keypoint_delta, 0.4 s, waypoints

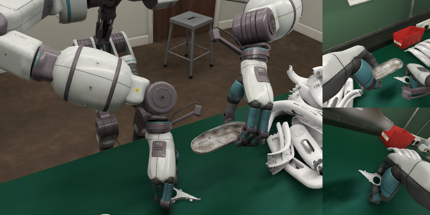R 29 654 528, 16 99 -3, -18 0 -98, 31, tips 24 23 135, 24 94 137, 8 55 93. L 179 474 568, -28 95 -14, -31 5 95, 47, tips 21 -23 153, 30 -92 155, 6 -89 155. Camera 655, 0 58 81, 100 -1 0

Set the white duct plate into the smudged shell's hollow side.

R500503500499501495500501504t500504499i501496499m500500500 L500500500504499486495500514t501496500i500504500m500501499
